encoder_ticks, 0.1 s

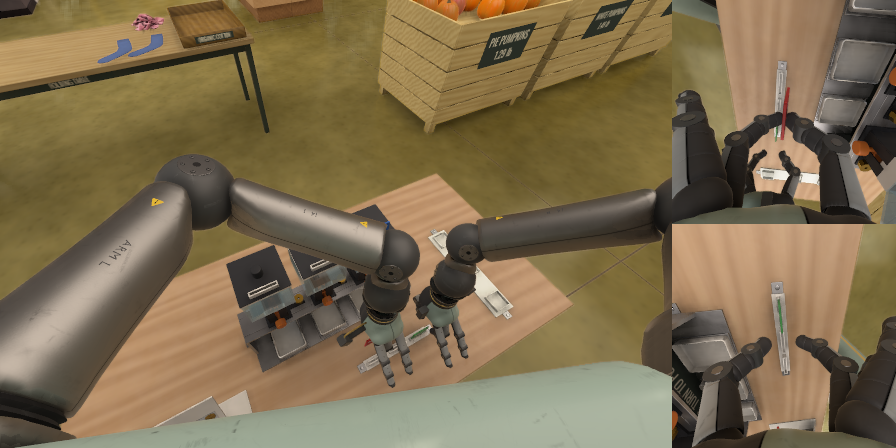R joints 79 53 -124 119 -57 -23 -49, 324 -276 132, -7 -2 -100, -94 -34 7, 28, tips 0 -24 144, 23 102 129, 0 21 146, -23 101 131. L joints 80 -11 -109 100 -72 -10 40, 289 -123 206, -6 -3 -100, 94 35 -7, 0, tips 0 9 144, 23 -93 137, 0 -7 146, -23 -91 139. Torso joints 887. Base. Camera 128 -13 865, 59 -7 -80, -12 -99 0
2942,2654,639,3402,1400,1788,1488,28,0,-24,144,23,102,129,0,21,146,-23,101,131,2958,1927,810,3187,1228,1931,2508,0,0,9,144,23,-93,137,0,-7,146,-23,-91,139,887,0,0,2048

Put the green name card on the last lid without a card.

2895,2632,627,3351,1456,1767,1453,28,0,-24,144,23,102,129,0,22,146,-23,104,129,3066,1956,829,3257,1242,2019,2546,0,0,-3,139,23,-89,140,0,11,137,-23,-85,141,889,0,0,2048
